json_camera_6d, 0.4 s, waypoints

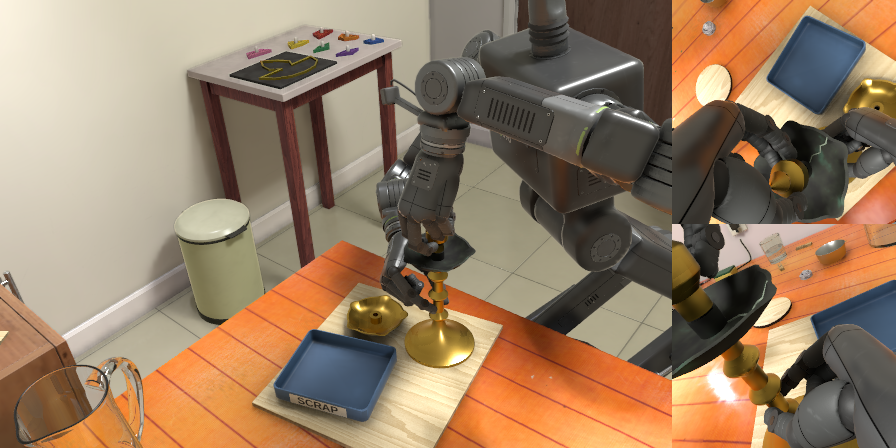R 159 125 1024, 63 70 -34, -75 41 -52, 3, tips 16 34 124, 16 60 125, 7 45 63, -10 43 56, -22 42 50. L 147 9 945, 38 59 71, 61 -74 29, 29, tips 15 -26 124, 24 -69 125, 6 -70 125, -10 -40 62, -21 -40 56. Base. Camera 758, -10 -84 -53
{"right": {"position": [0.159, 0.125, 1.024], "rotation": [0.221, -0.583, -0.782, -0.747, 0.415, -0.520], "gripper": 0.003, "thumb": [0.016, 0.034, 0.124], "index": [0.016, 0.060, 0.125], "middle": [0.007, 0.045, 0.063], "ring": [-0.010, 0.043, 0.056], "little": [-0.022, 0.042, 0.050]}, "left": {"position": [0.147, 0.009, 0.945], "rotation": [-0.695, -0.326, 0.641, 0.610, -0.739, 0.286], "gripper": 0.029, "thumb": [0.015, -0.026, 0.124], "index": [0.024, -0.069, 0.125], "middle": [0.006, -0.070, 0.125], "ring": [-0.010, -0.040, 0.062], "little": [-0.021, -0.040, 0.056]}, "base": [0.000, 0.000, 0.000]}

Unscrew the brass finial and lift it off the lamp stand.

{"right": {"position": [0.158, 0.127, 1.025], "rotation": [0.222, -0.578, -0.785, -0.747, 0.417, -0.518], "gripper": 0.000, "thumb": [0.015, 0.052, 0.117], "index": [0.019, 0.042, 0.118], "middle": [0.007, 0.045, 0.063], "ring": [-0.010, 0.044, 0.056], "little": [-0.022, 0.042, 0.050]}, "left": {"position": [0.149, 0.009, 0.943], "rotation": [-0.976, 0.188, -0.113, -0.219, -0.808, 0.547], "gripper": 0.014, "thumb": [0.016, -0.038, 0.121], "index": [0.023, -0.063, 0.124], "middle": [0.006, -0.063, 0.123], "ring": [-0.010, -0.040, 0.059], "little": [-0.021, -0.040, 0.054]}, "base": [0.000, 0.000, 0.000]}
